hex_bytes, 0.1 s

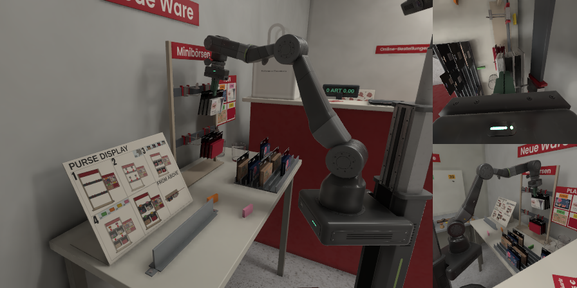R -14 111 1252, -16 98 8, -86 -17 48, 1. Base. Camera 524, 0 29 96, 100 -1 0

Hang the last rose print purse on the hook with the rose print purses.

800800800800800800DF7800800800
